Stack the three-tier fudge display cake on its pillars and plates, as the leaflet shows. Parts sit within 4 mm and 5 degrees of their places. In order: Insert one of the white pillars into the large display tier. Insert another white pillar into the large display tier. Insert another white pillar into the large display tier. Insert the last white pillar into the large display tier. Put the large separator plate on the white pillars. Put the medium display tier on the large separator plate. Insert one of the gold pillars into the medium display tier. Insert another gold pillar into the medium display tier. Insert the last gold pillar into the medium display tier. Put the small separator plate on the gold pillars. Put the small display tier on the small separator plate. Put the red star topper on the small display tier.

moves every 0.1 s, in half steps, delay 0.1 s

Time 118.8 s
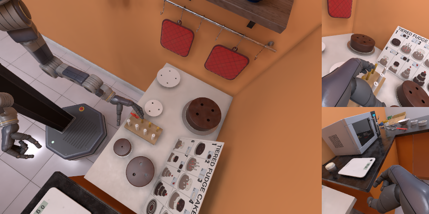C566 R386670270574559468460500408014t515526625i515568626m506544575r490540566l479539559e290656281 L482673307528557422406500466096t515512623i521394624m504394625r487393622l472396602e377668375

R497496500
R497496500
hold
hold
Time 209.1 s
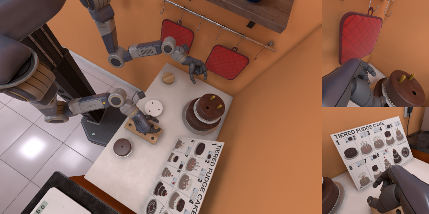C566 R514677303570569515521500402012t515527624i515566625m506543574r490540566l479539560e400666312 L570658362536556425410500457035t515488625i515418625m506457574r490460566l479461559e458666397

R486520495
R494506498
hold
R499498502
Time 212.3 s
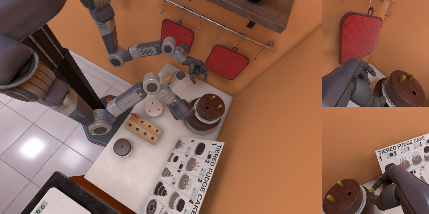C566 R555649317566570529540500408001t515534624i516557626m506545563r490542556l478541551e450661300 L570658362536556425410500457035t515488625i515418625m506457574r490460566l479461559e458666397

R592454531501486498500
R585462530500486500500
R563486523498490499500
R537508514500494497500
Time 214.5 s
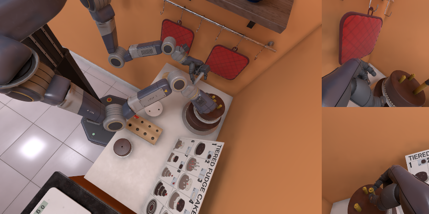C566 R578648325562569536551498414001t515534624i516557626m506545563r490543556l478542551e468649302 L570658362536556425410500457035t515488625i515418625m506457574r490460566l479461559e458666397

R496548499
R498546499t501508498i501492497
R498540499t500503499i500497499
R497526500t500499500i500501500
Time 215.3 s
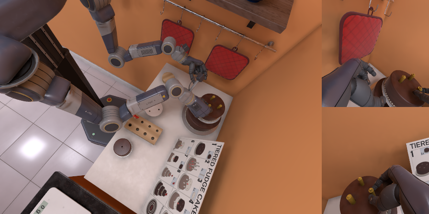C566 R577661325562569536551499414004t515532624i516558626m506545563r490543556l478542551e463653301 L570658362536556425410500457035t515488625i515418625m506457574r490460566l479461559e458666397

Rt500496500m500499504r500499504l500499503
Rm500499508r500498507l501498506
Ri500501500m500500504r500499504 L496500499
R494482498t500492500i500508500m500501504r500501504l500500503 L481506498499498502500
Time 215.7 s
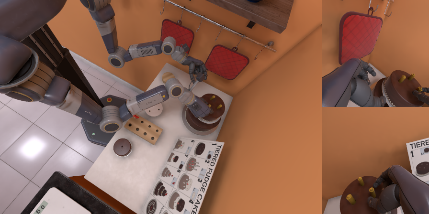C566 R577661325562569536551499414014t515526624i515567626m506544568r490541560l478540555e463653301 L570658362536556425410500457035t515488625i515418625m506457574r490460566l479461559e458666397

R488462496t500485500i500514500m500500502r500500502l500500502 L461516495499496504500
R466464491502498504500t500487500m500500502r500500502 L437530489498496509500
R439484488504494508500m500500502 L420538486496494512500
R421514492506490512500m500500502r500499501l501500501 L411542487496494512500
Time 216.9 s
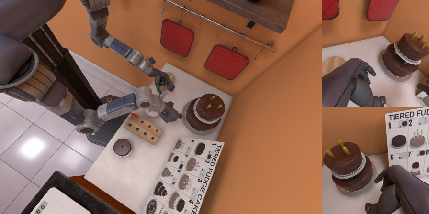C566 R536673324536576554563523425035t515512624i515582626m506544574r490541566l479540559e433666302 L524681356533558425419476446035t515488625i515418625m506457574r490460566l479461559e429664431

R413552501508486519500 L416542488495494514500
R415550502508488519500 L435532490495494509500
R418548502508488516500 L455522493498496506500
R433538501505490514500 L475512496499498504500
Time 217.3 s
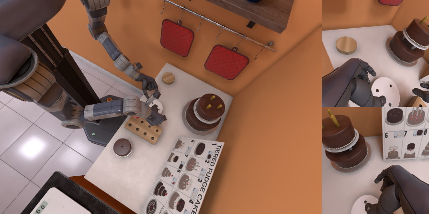C566 R519682325522576561565534433035t515512624i515582626m506544574r490541566l479540559e417668307 L508689353532558425424469443035t515488625i515418625m506457574r490460566l479461559e425660439

R454526500503494510500
R476514502504496505500
R492504501
hold
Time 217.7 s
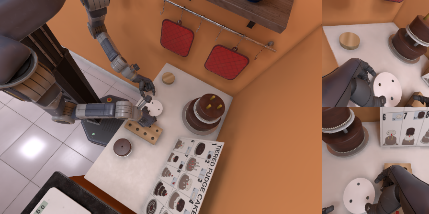C566 R506690325512575565566543439035t515512624i515582626m506544574r490541566l479540559e408668312 L504691352532558425425467442035t515488625i515418625m506457574r490460566l479461559e425659440

hold
hold
R497524500 L498522499
R497546500 L500546497
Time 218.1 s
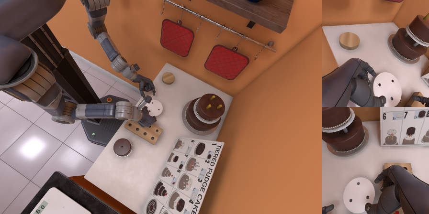C566 R506690325512575565566543439035t515512624i515582626m506544574r490541566l479540559e408668312 L504691352532558425425467443035t515488625i515418625m506457574r490460566l479461559e425659440

R498550499 L501548498
R499540502 L500538497
R498522509 L498522493
R497506513 L497506488
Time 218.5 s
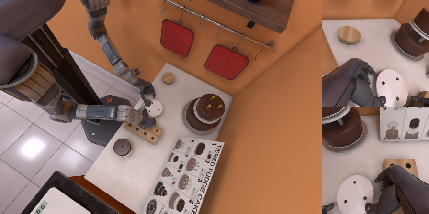C566 R506700325511575565566543439035t515512624i515582626m506544574r490541566l479540559e405667313 L505701352532558425425467443035t515488625i515418625m506457574r490460566l479461559e425660439

R497500513 L498500486
R497498513 L499500489e514506495
R499498512 L499498492
L499498494
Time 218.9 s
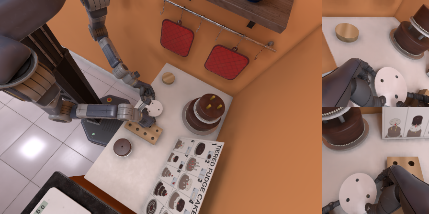C566 R506701328512575565566543439035t515512624i515582626m506544574r490541566l479540559e405667313 L504702349532558425425467443035t515488625i515418625m506457574r490460566l479461559e427661438

R499498504 L498498496
R498500503500500500500
R498500503i501497499 Li501503500
hold
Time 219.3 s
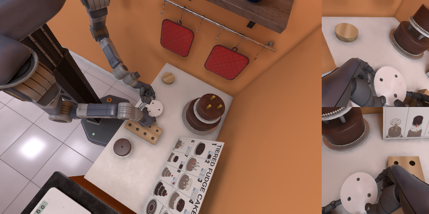C566 R506700329512575565566543438037t515512624i514584626m506544574r490541566l479540559e405667313 L505701349532558425426467442036t515488625i515416625m506457574r490460566l479461559e427661437

Ri501496500
R498500506i501496500 L498500493
R498498509 Li501504501
Ri501495500 L498498493
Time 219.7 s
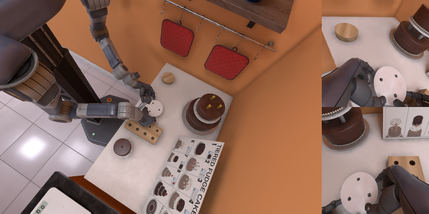C566 R506700329512575565566543438037t515512624i515584625m506544574r490541566l479540559e405667313 L505702348532558425426467442037t515488625i515416625m506457574r490460566l479461559e428661437

R498500506
Ri501493501 Li501506500
Ri502492501 Li501507500
R498496506 L499496494i501507500
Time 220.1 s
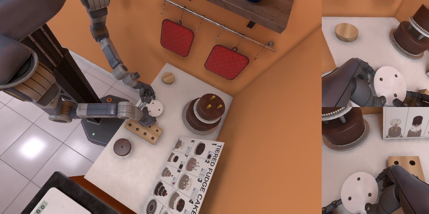C566 R506700329512575565565543438037t515512624i514585625m506544574r490541566l479540559e405667313 L505701348532558426426467442037t515488625i515416626m506457574r490460566l479461559e428661437

R498476506i502491500 L498476493i501507500
R501454506i502490500 L502452494i501508500
R516440505500500500500 L519436492497504500500
R535432504i502490500 L537430491497506500500
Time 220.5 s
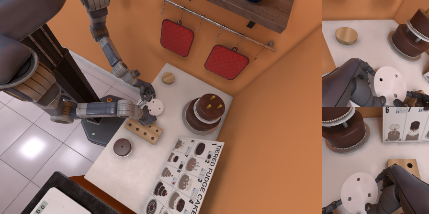C566 R506694329512576564565543437036t515512624i515583625m506544574r490541566l479540559e406667312 L505695348532559426426467442037t515488625i514416626m506457574r490460566l479461559e428662437

R546430503503502500500 L548430487498506499500i502509499
R550432504503502500500 L554432486498506499500
R550434504503502500500 L554432486498508499500i502509499
R549434505503502500500e589486460 L553430488498508499500
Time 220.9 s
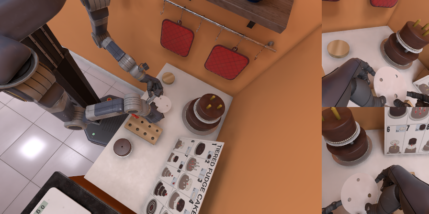C566 R517679327515576564563542435036t515512624i515583626m506544574r490541566l479540559e422668305 L516681347530559425424467444036t515488625i514417625m506457574r490460566l479461559e431665429

R549432505503502500500i501490499e589478463 L553430488498508499500
R550434504i502490499 L553432488497508500500i502509500
R552434505503500500500 L554434486497508500500
R553436503503502500500 L557436486498508499500
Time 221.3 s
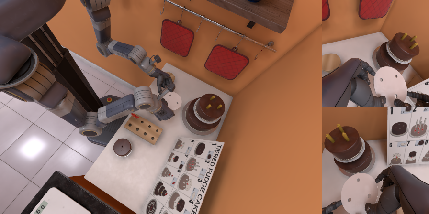C566 R528666326516576563561543433035t515512624i515582625m506544574r490541566l479540559e441664298 L528667346527558424423466446036t515488625i514418625m506457574r490460566l479461559e439668416

R558440504503502500500 L559440485i503509501
R560446504503502500500 L562444485498508499500
R565450505501502498500 L568450484498508499500i503510501
R569456503501502498500i502490500 L573456484498508499500i502511500
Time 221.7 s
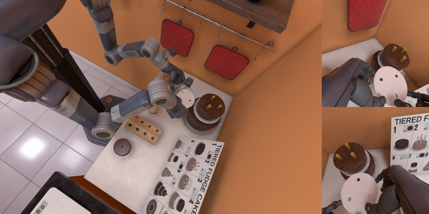C566 R540655325518575563559543432036t515512624i515582625m506544574r490541566l479540559e457656295 L540656345525559423421467448037t515488625i515416625m506457574r490460566l479461559e453667401

R573464504503502500500 L576464483498508499500
R576472503503502500500 L576472483497508500500i502512500
R578480504501502498500i502490500 L577480482497508500500
R578484504e547448501 L580484481498508499500i502512499
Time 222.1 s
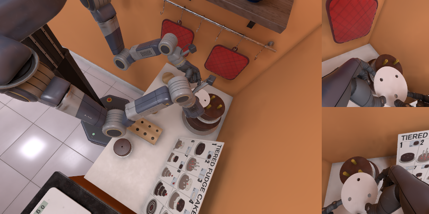C566 R556648323520576562556543429036t515512624i515583625m506544574r490541566l479540559e470645295 L558649344523558422419466451036t515488625i516417626m506457574r490460566l479461559e468662391

R579486503501500498500i502489500 L580486481498508499500i501511499
R576492503501502498500 L576490480498508499500i501511499
R558506507i502488500 L558506484
R535518510 L534520486
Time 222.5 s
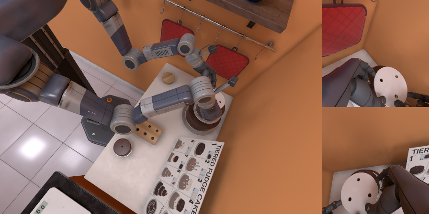C566 R575646321522576561554543427036t515512624i515583625m506544574r490541566l479540559e480634296 L577647341520559421418466454035t515488625i515419625m506457574r490460566l479461559e481654386

R515514509i502487500 L513516487498504499500
R503504510504498498500
R499498512
Li502509500
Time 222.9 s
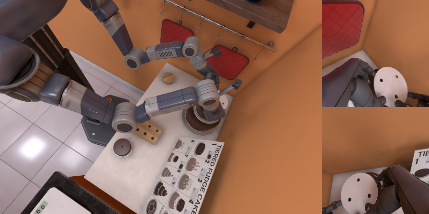C566 R579648321523576561554543427035t515512624i515582626m506544574r490541566l479540559e482632297 L581649341520559421417467455035t515488625i515419625m506457574r490460566l479461559e483653385

hold
R497502513 L494502488i502508500
R497508513504498498500 L494506488501504498500
R499516512505498496500i502489499 L495512486502506497500i503509499
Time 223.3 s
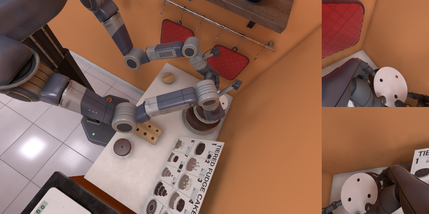C566 R579649321523576561554543427035t515512624i515582626m506544574r490541566l479540559e482632297 L581650341520559421417467454035t515488625i515418626m506457574r490460566l479461559e483653385

R500518510505498496500 L495516486
R499516512505498496500 L495516486501504498500
R499514512 L494516488
R499510512 L494514488
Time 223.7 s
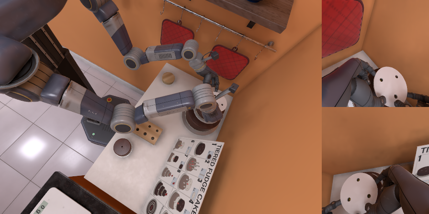C566 R579652321525574563554543428035t515512624i515581625m506544574r490541566l479540559e480635297 L581653341520560423417469454036t515488625i516418625m506457574r490460566l479461559e482654386

R499506512 Li501510500
hold
Ri502491499
hold
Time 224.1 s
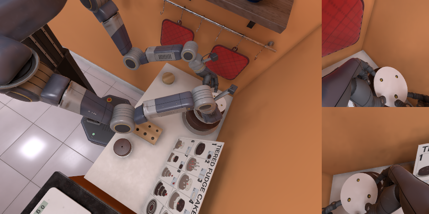C566 R579654320525574563554543428035t515512624i515581625m506544574r490541566l479540559e479635297 L582654341520560423417470454036t515488625i515418625m506457574r490460566l479461559e481654386

hold
R497498508 L496500492
R498498503502498501500i502492500 L497500498499502502500
R498498499500500500500 L499500502500500500500
R498498496 L499498504
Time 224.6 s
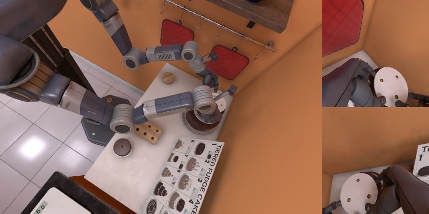C566 R579654320525574563553544428034t515512624i515580625m506544574r490541566l479540559e479635297 L582654342520560423417469454034t515488625i515420625m506457574r490460566l479461559e481654387

R496498492i501495500 L499498507i501505500
R496492489i501498500 L500494510i501502500
R496472489i500500501 L500474510i500499500
R496454492i499505500 L500454510i499495500
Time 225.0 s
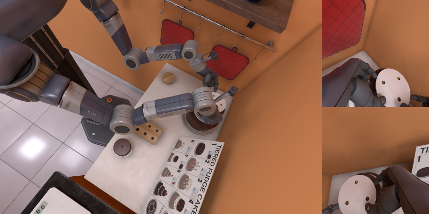C566 R579654318525574563554543428032t515512624i517574625m506544574r490541566l479540559e479635296 L582654343520560423416470454031t515488625i516426625m506457574r490460566l479461559e482654387

R496452495i498506500 L499454507i499493500
R496462495 L498462506i499494500
R497478498i499503500 L498478503
hold
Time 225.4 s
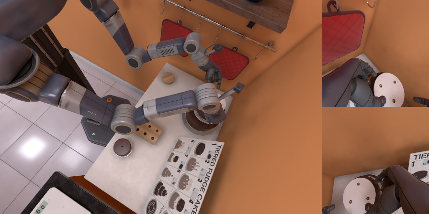C566 R579645317525574563554543428034t515512624i515580625m506544574r490541566l479540559e481632295 L582645345520560423416470454035t515488625i516420625m506457574r490460566l479461559e485651386

hold
hold
Ri500501500
R497498500t500497501i501505501m500500506r500499501l500499500
Rt500489501i502512501m499505524r500499516l501497507
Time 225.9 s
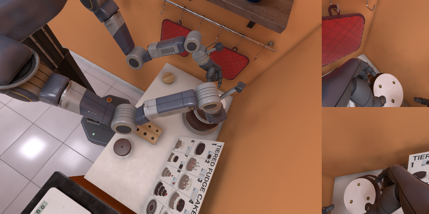C566 R579644317525574563554544428035t515512624i515582625m506544574r490540566l479540559e482631295 L582645345520560423416470454035t515488625i515418625m506457574r490460566l479461559e486651386

Rt500481500i504516500m498530544r498512541l501501528
Rt500480498i505515499m496553543r496547553l497527546
Ri504512498m497550525r497560538l491562536
Ri502507498m501529507r499552513l492556517
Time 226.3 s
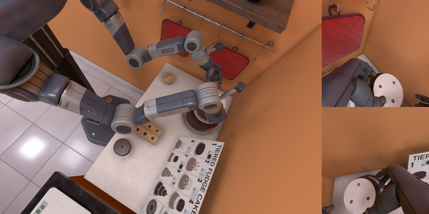C566 R579644317525574563554544428084t515492624i520601626m503581624r487566618l477550600e482631295 L582645345520560423416470454035t515488625i515418625m506457574r490460566l479461559e486651386

Rm501517500r501523500l497536497
Rr501512498l500514494
Rl501508496
R493500499 L495500504
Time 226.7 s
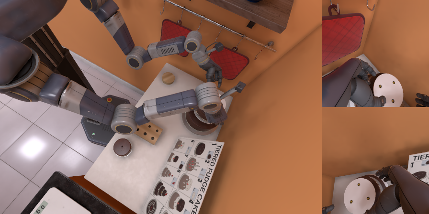C566 R579644317525574563554544428096t515488623i521605624m503606625r487605622l472601604e482631295 L582645345520560423416470454035t515488625i515418625m506457574r490460566l479461559e486651386

R473508492500498497500r500501500 L486508515501500493500
R452520483498496493500 L478520528502502484500
R428528475497494490500e440568473 L467530543504504478500
R412534470499492489500 L458538554505504474500
